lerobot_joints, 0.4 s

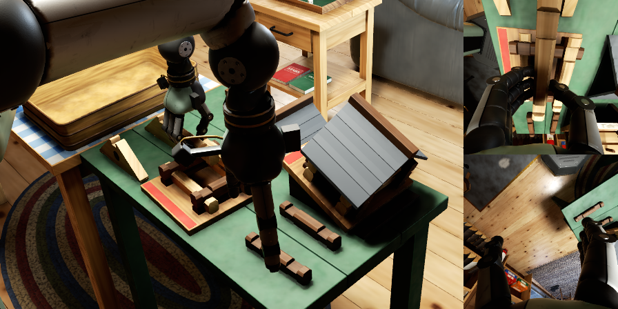R joints 137 51 -131 118 -75 23 59, 467 -303 1161, 0 0 -100, 0 100 0, 126, tips 0 -75 145, 23 74 147, 0 74 147, -23 74 147. L joints 89 55 -113 121 -70 -12 0, 407 268 936, 0 0 -100, 89 45 0, 21, tips 0 21 145, 23 -18 147, 0 -18 147, -23 -18 146. Torso joints 849. Base. Camera 385 -899 1680, 8 82 -57, 98 -16 -10
{"right_j1.pos": 136.7, "right_j2.pos": 51.0, "right_j3.pos": -131.5, "right_j4.pos": 117.5, "right_j5.pos": -74.8, "right_j6.pos": 22.9, "right_j7.pos": 59.2, "right_grip.pos": 100, "right_thumb_x.pos": 0.0, "right_thumb_y.pos": -75.3, "right_thumb_z.pos": 145.1, "right_index_x.pos": 23.0, "right_index_y.pos": 73.6, "right_index_z.pos": 146.7, "right_middle_x.pos": 0.0, "right_middle_y.pos": 73.6, "right_middle_z.pos": 146.7, "right_ring_x.pos": -23.0, "right_ring_y.pos": 73.6, "right_ring_z.pos": 146.7, "left_j1.pos": 89.4, "left_j2.pos": 55.5, "left_j3.pos": -113.1, "left_j4.pos": 120.7, "left_j5.pos": -69.5, "left_j6.pos": -12.0, "left_j7.pos": -0.3, "left_grip.pos": 17, "left_thumb_x.pos": 0.0, "left_thumb_y.pos": 21.1, "left_thumb_z.pos": 144.6, "left_index_x.pos": 23.0, "left_index_y.pos": -18.0, "left_index_z.pos": 146.7, "left_middle_x.pos": 0.0, "left_middle_y.pos": -18.0, "left_middle_z.pos": 146.8, "left_ring_x.pos": -23.0, "left_ring_y.pos": -18.1, "left_ring_z.pos": 146.2, "t1.pos": 848.8, "forward.pos": 0.0, "left.pos": 0.0, "turn_left.pos": 0.0}

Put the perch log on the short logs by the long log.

{"right_j1.pos": 136.7, "right_j2.pos": 51.1, "right_j3.pos": -131.4, "right_j4.pos": 117.6, "right_j5.pos": -74.8, "right_j6.pos": 22.9, "right_j7.pos": 59.3, "right_grip.pos": 100, "right_thumb_x.pos": 0.0, "right_thumb_y.pos": -75.3, "right_thumb_z.pos": 145.1, "right_index_x.pos": 23.0, "right_index_y.pos": 73.6, "right_index_z.pos": 146.8, "right_middle_x.pos": 0.0, "right_middle_y.pos": 73.6, "right_middle_z.pos": 146.8, "right_ring_x.pos": -23.0, "right_ring_y.pos": 73.6, "right_ring_z.pos": 146.8, "left_j1.pos": 84.2, "left_j2.pos": 47.6, "left_j3.pos": -112.8, "left_j4.pos": 121.5, "left_j5.pos": -68.1, "left_j6.pos": -17.0, "left_j7.pos": 7.8, "left_grip.pos": 5, "left_thumb_x.pos": 0.0, "left_thumb_y.pos": 10.8, "left_thumb_z.pos": 141.4, "left_index_x.pos": 23.0, "left_index_y.pos": -11.9, "left_index_z.pos": 144.7, "left_middle_x.pos": 0.0, "left_middle_y.pos": -11.5, "left_middle_z.pos": 144.9, "left_ring_x.pos": -23.0, "left_ring_y.pos": -13.0, "left_ring_z.pos": 144.5, "t1.pos": 848.9, "forward.pos": 0.0, "left.pos": 0.0, "turn_left.pos": 0.0}
